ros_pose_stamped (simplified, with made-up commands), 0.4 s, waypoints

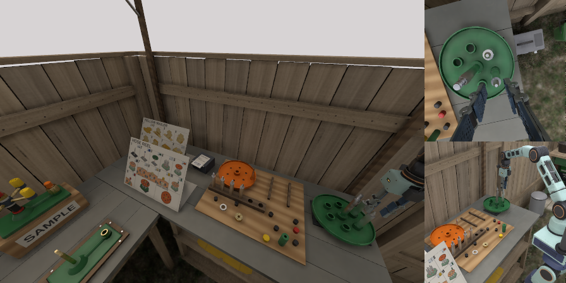R 639 -121 190, 2 -1 -100, 26 -97 2, 36. Base. Camera -12 191 727, 64 52 -57, 63 -77 0
pose: {position: {x: 0.6387, y: -0.1212, z: 0.1896}, orientation: {x: 0.992, y: 0.130, z: 0.007, w: 0.007}}
gripper: {position: 0.0364}
base: {forward: 0.0000, left: 0.0000, turn_left: 0.000}

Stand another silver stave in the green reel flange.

pose: {position: {x: 0.6013, y: -0.0711, z: 0.2433}, orientation: {x: 0.987, y: 0.160, z: 0.008, w: 0.004}}
base: {forward: 0.0002, left: 0.0000, turn_left: 0.000}
